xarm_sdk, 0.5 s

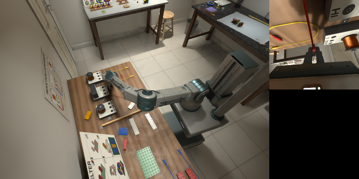R 588 -441 76, 9 -76 -64, 100 4 9, 11. Base. Camera 597 372 957, -17 -55 -82, -96 29 0
arm.set_servo_cartesian([588.1, -440.9, 75.8, 172.1, 49.5, 86.4])
arm.set_gripper_position(83)
base.move(0.0, 0.0, 0.0)

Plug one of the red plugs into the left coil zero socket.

arm.set_servo_cartesian([589.0, -411.7, 153.8, 141.4, 43.8, 61.3])
arm.set_gripper_position(0)
